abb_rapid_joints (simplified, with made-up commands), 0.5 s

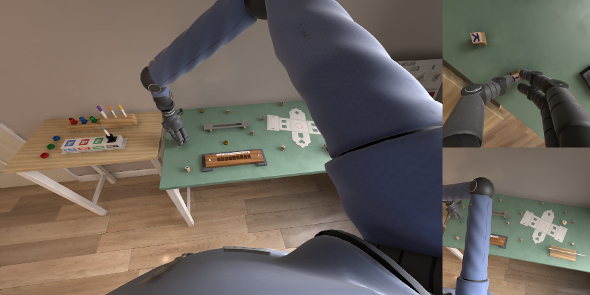R joints 108 -2 -128 92 -54 18 -41, 730 137 831, -2 -4 -100, -72 -69 5, 9, tips 0 -18 177, 15 15 179, -15 13 178. Torso joints 674. Base. Camera 133 -12 1484, 62 -8 -78, -14 -99 0
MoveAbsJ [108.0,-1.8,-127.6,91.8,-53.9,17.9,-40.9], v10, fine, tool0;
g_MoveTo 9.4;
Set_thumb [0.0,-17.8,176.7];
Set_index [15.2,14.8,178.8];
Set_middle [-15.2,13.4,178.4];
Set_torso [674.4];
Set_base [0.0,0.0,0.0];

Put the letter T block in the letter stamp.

g_MoveTo 0.0;
Set_thumb [0.0,-9.1,173.8];
Set_index [15.2,6.7,176.4];
Set_middle [-15.2,6.2,176.1];
Set_base [0.0,0.1,0.0];
